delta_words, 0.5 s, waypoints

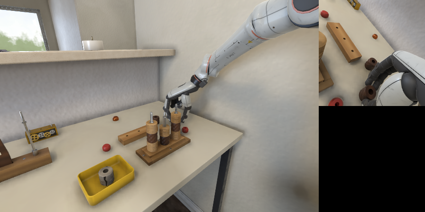R 83 325 679, -1 100 1, -93 -1 38, 32, tips 21 39 176, 34 92 178, 9 92 178, -14 57 94, -31 55 85. Base. Camera 360, 0 36 93, 100 1 0

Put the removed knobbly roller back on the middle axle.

R up 56 near 1 close 18t501515497i499495498m500493498r500500492l501502493 B500500500
